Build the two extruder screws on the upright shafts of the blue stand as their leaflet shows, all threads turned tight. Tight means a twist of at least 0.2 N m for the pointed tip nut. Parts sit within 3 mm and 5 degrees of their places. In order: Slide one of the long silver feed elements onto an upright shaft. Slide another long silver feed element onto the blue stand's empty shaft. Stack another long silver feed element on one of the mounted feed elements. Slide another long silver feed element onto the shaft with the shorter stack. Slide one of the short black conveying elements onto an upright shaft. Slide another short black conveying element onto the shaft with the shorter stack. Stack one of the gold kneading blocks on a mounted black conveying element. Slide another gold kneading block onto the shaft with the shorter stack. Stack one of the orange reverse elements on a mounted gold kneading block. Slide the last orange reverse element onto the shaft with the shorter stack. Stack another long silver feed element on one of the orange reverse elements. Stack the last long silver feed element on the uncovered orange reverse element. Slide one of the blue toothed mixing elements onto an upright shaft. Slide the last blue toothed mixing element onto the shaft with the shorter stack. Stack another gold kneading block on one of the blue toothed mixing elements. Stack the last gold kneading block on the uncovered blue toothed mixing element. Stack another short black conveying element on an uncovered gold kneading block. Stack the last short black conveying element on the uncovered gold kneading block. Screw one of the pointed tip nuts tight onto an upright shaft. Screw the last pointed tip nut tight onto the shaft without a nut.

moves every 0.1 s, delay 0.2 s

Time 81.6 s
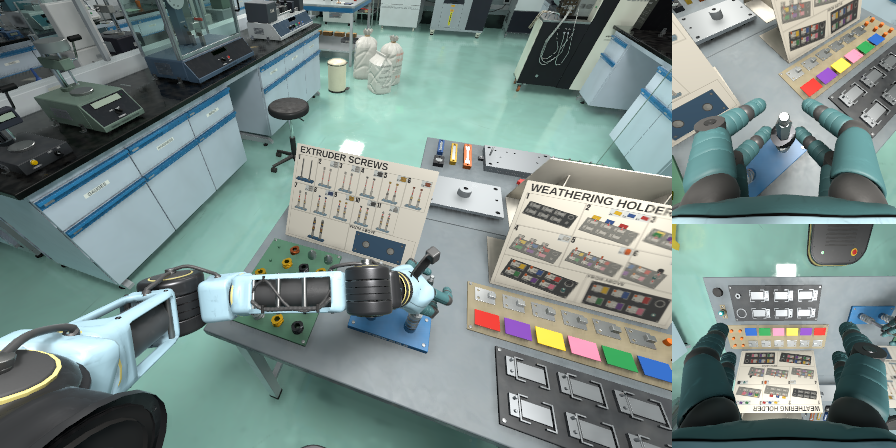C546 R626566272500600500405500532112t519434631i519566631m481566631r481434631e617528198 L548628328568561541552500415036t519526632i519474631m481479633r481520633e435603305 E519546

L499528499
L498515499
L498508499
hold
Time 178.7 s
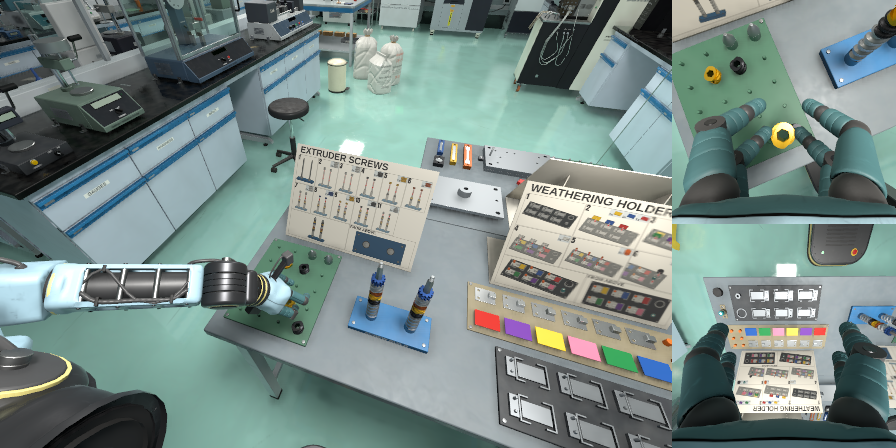C546 R626566272500600500405500532112t519434631i519566631m481566631r481434631e618528198 L478643334537585538571501430036t519526631i519474631m481479633r481519633e389572291 E519546

L553447500500527499500
L554447500500527500500
L555448500500526500500
L556453500500526499500
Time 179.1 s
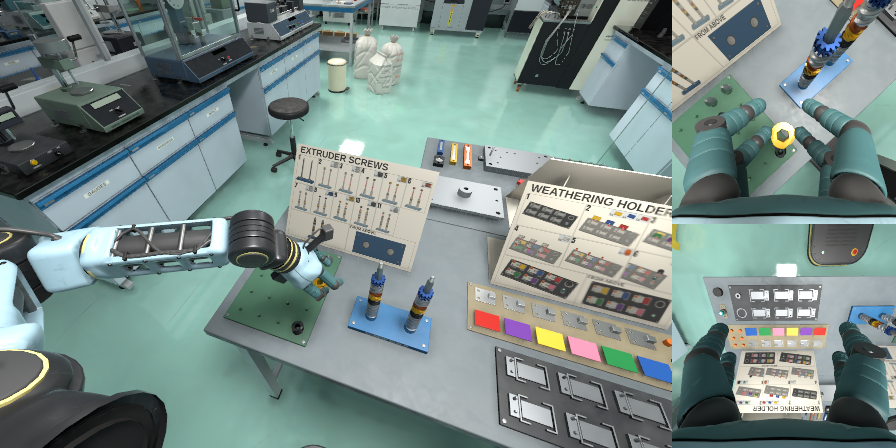C546 R626566272500600500405500532112t519434631i519566631m481566631r481434631e618529198 L498624334547585524544500410036t519526631i519474631m481479633r481519633e398574302 E519546

L551466501500522499500
L543480501500517499500
L528491501
L515497501500504499500
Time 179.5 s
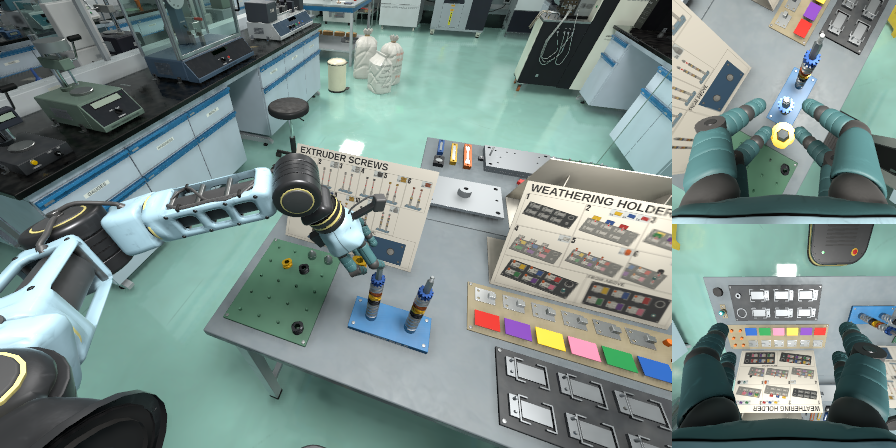C546 R626566272500600500405500532112t519434631i519566631m481566631r481434631e617529197 L518608334552585507513500401036t519526631i519474631m481479633r481519633e415575315 E519546

L505499500
hold
hold
hold
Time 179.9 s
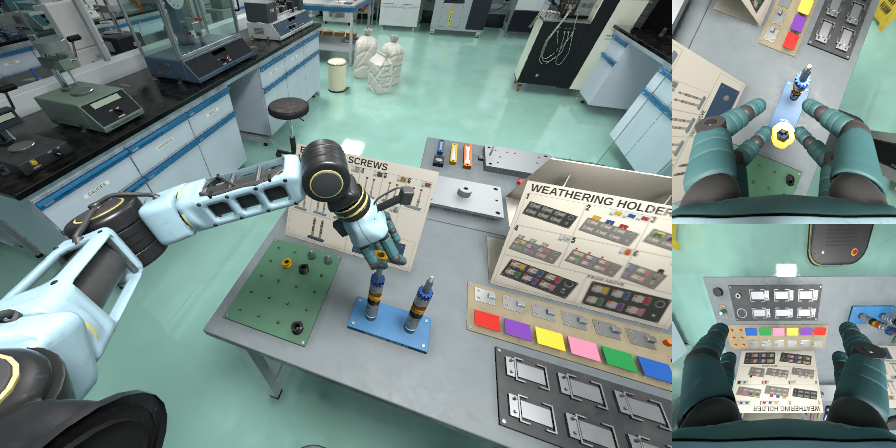C546 R626566271500600500405500532112t519434631i519566631m481566631r481434631e617529197 L526605335553585502504500400036t519526631i519474631m481479633r481519633e423576318 E519546

hold
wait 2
L497500500
hold
hold
